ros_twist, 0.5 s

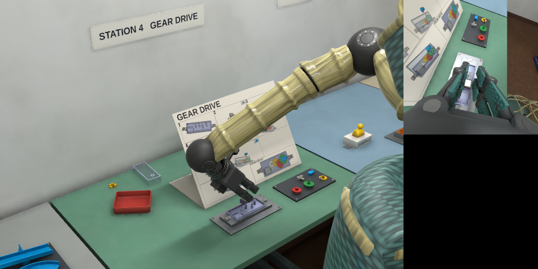R 650 126 90, 29 -60 -74, -91 -42 -1, 19. Camera -514 490 900, 87 -18 -46, -21 -98 -3

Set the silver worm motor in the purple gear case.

twist: {linear: {x: -0.029, y: 0.042, z: -0.036}, angular: {x: -0.01, y: 0.00, z: 0.00}}
gripper: {position: 0.000}
